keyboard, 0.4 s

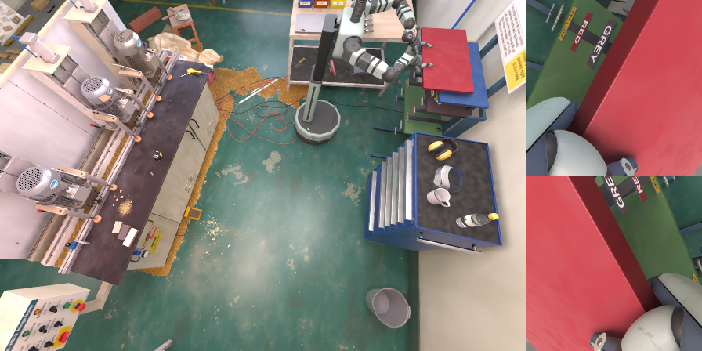R 1115 1200 1263, 98 -19 -4, 19 98 -5, 12, tips 14 29 102, 18 54 105, 3 54 105, -10 53 102. L 1156 1200 1438, 91 -19 -38, -20 -98 1, 12, tips 13 -29 102, 17 -54 106, 2 -54 105, -11 -53 102. Base. Camera 2327, -6 93 36, 100 6 0

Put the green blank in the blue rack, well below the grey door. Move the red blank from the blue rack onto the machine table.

R> a53 r4 w19 e1 x12 thumb -1 0 1 L> a49 r6 w19 e1 x12 thumb -1 0 1 index 0 1 -1 middle 1 0 -1
